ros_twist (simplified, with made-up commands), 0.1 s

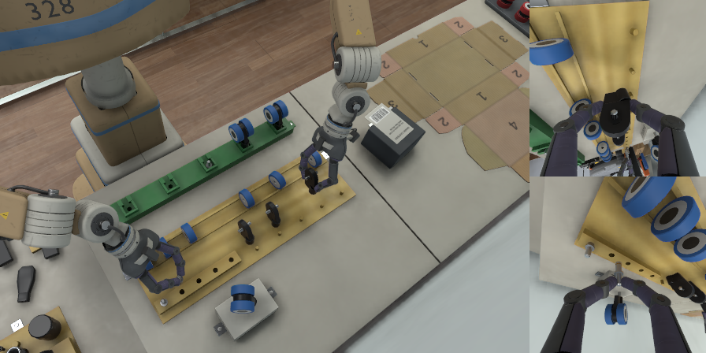R 514 -100 80, 47 33 -82, -58 82 0, 3, tips 0 -9 145, 0 11 146. L 493 285 79, 21 -38 -90, 97 -2 23, 32, tips 0 23 145, 0 -25 146. Base. Camera 746 -135 942, -33 34 -88, 58 81 9

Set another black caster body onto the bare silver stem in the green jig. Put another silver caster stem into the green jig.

right_twist: {linear: {x: -0.189, y: 0.086, z: 0.022}, angular: {x: -0.01, y: -0.01, z: 0.17}}
right_gripper: {position: 0.000}
right_thumb: {thumb_x: 0.000, thumb_y: 0.000, thumb_z: 0.000}
right_index: {index_x: 0.000, index_y: 0.000, index_z: 0.000}
left_twist: {linear: {x: -0.175, y: -0.139, z: 0.032}, angular: {x: 0.02, y: 0.05, z: 0.00}}
left_gripper: {position: 0.017}
left_thumb: {thumb_x: 0.000, thumb_y: 0.000, thumb_z: 0.000}
left_index: {index_x: 0.000, index_y: 0.000, index_z: 0.000}
cmd_vel: {linear: {x: 0.000, y: 0.000}, angular: {z: 0.00}}
